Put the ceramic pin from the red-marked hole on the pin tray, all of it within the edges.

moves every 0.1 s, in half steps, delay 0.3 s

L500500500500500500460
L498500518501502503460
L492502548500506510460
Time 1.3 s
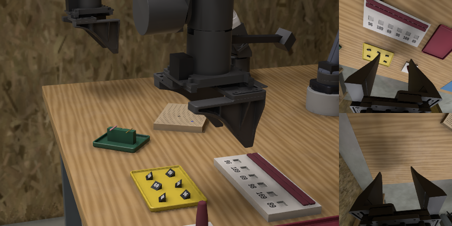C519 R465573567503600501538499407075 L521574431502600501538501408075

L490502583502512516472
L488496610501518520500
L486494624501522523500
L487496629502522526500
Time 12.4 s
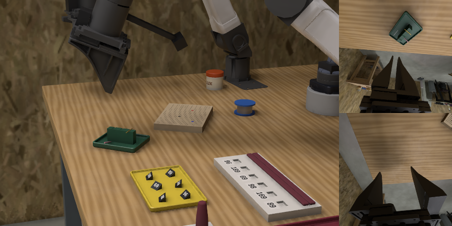C519 R465573567503600501538499407075 L471575488463593502505504400013

L502540482505458489500
L504542483505458489500
L503536485506460492500
L503534485506460492500
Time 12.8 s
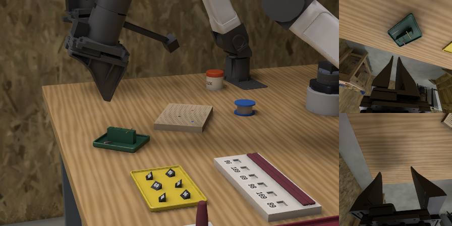C519 R465573567503600501538499407075 L470578486466594497531508405013

L503532485506460492500
L502530487504458493500
L503532488504458491500
L503532488506458492500
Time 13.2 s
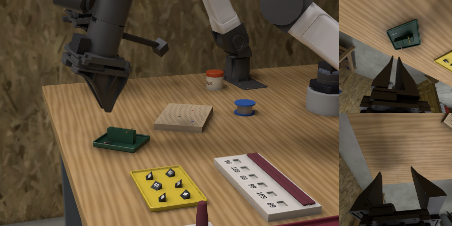C519 R465573567503600501538499407075 L470582484471595493554511416013

L502526489506458494500
L500520490505458496500
L498510492506460499500
L497502493504466501500
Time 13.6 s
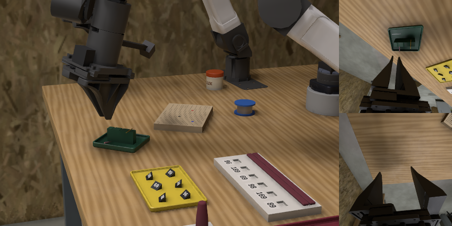C519 R465573567503600501538499407075 L470586483476597490576512436013

L498502492504474501500
L497494493503482502500
hold
hold
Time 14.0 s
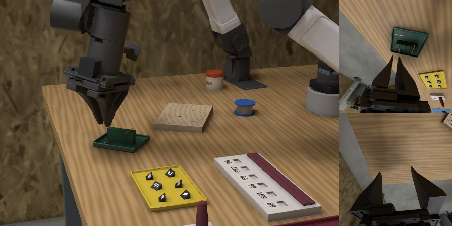C519 R465573567503600501538499407075 L469588483479597489588514455013

hold
L501498496
L505512496
L505522496
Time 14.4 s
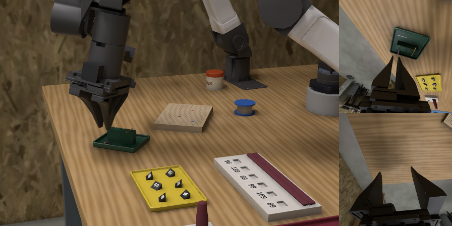C519 R465573567503600501538499407075 L470589482480597489590513460013

L502520497
L498512496
L498506496
L498506499
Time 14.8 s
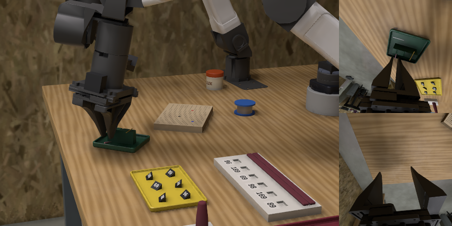C519 R465573567503600501538499407075 L471594482481597489590513460013

L499508497
L498510496
L499510497
hold
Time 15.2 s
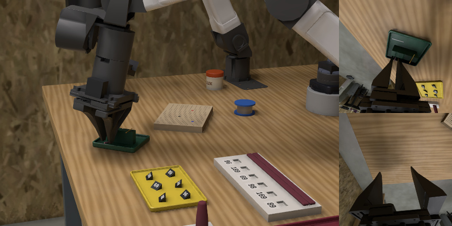C519 R465573567503600501538499407075 L471596482480597489590514460013

hold
L500502500
L500494500
L502494501
L503494507499498502500
L501500506
L501506506
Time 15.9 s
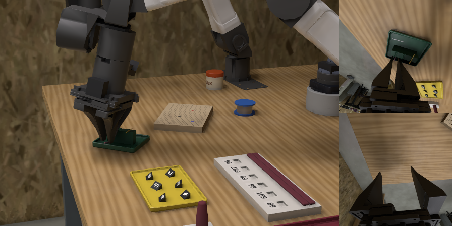C519 R465573567503600501538499407075 L471596483479597489590515460013

L501508506
L501510506
hold
hold
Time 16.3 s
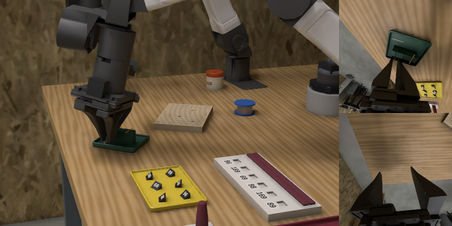C519 R465573567503600501538499407075 L471596483479597489591515460013

L497478505501500506500
L493456507500500510500
L492452512502502511500
L495460514500502510500
L498474511500502507500
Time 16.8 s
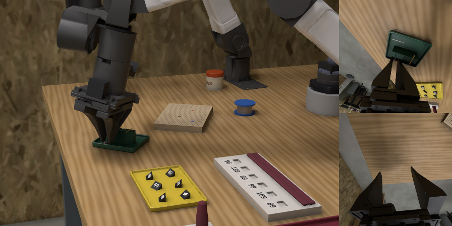C519 R465573567503600501538499407075 L470595483477597489590517460013

L498488506501500503500
L501504503500500500500
L505516503499500497500
L506526502499500494500
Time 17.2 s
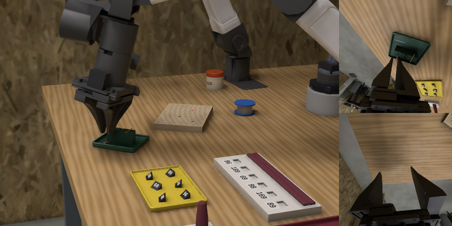C519 R465573567503600501538499407075 L470593484476596489590518459013

L507532500498500492500
hold
L506526502
hold
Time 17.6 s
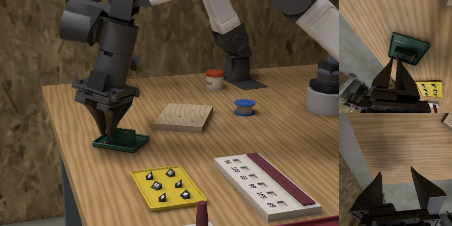C519 R465573567503600501538499407075 L471594484477597489590517459013

hold
L504524498499500494500
L504530493499498494500
L505532496500498493500
L507532497
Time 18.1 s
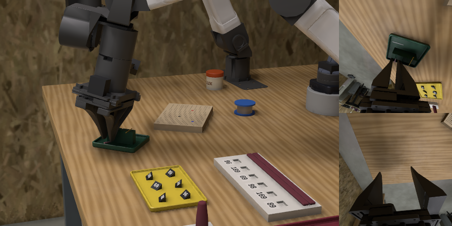C519 R465573567503600501538499407075 L471596484478597489590516459013

L507534497498500492500
L507538497
hold
L506536494
hold
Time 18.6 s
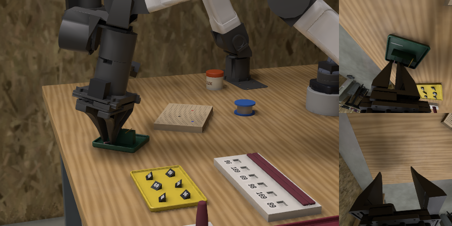C519 R465573567503600501538499407075 L471597484479597489590515460013

hold
L507538497498500492487
hold
L506536494
hold
L505526496499500494500
L503506495499500497500
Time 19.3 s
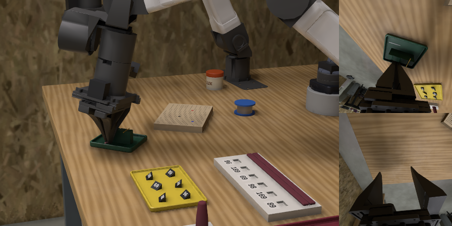C519 R465573567503600501538499407075 L471597484480597489590514460002

L502492494
L502482494
L498474496501500498500
L498470499507502500500
L499474504514504497500
L504480512519506493500
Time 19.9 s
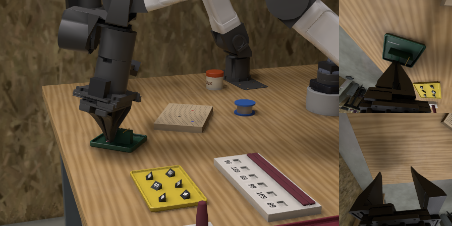C519 R465573567503600501538499407075 L472595484481598489591513460002

L505484518522506493500
L505494521521506495500
L508508517517506492500
L508518513512504493500
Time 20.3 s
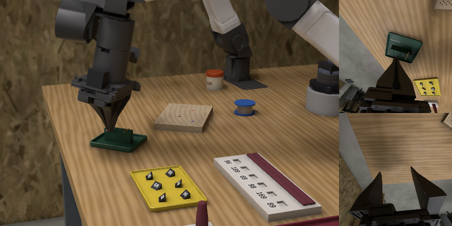C519 R465573567503600501538499407075 L472590485483598498590515459002

L507522507507502493500
hold
hold
hold
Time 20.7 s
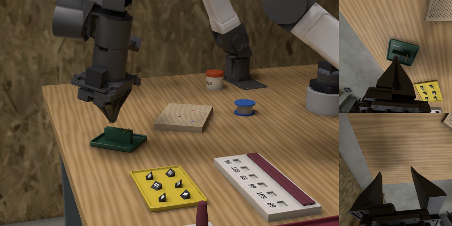C519 R465573567503600501538499407075 L473589489485598508589517458002

L501516503501502498500
L497520508501504498500
L497524508
L498524506
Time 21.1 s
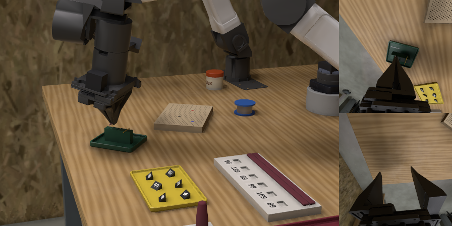C519 R465573567503600501538499407075 L473590490485599509589517457002

L498518506
L498520506
hold
hold
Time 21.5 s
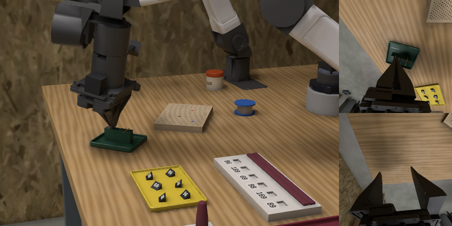C519 R465573567503600501538499407075 L473591490485599509589517457002

hold
L501520506
L500520507499502497500
L499522509
L500522507
L500526507
L500528507501502496500
L503530507
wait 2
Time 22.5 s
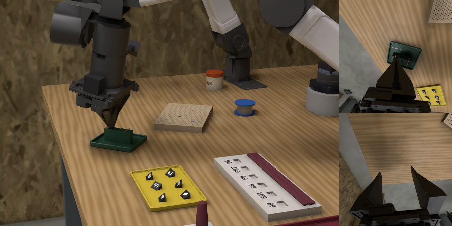C519 R465573567503600501538499407075 L472591490484598509588518457002

hold
L504506505500502500500
L501486506501502503500
L501484506
L504488505
L506504506499502497500
L508520506499502494500
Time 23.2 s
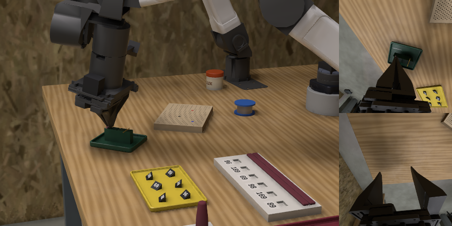C519 R465573567503600501538499407075 L472591490484598509588519457002

L509522504
L509522504
hold
hold
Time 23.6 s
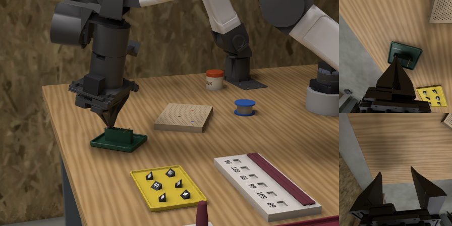C519 R465573567503600501538499407075 L472591491484598509588519457002

L505498503500502500500
L501476503499502504500
L505474503
L508480503500502500500
L508494503499502497500
L508510503499502494500
L503520502
L502524504499502497500
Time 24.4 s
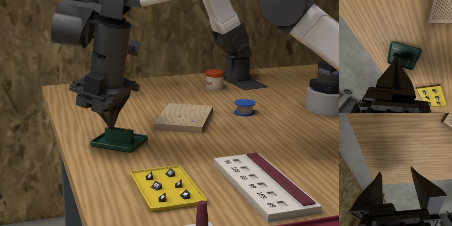C519 R465573567503600501538499407075 L473591490485598509588518457002

L504526505
L506526502499502494500
hold
hold
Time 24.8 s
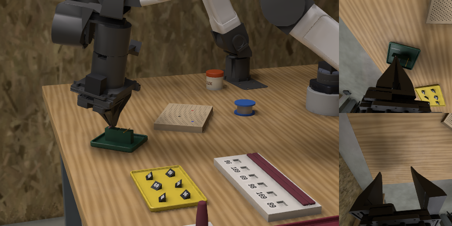C519 R465573567503600501538499407075 L473591490485598509588517457002

L505518503499502494511
L503514502499502497500
hold
L506512502
L502492501498500499500
L500468500501500503500
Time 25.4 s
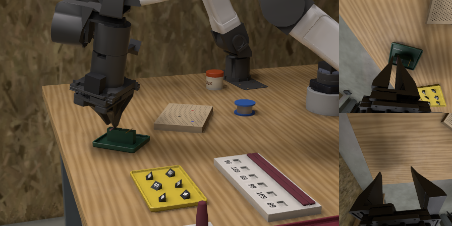C519 R465573567503600501538499407075 L473591491485598510588518457013

L501442498503500509500
L504422501505500513500
L510402500507500519500
L512392496508500520500
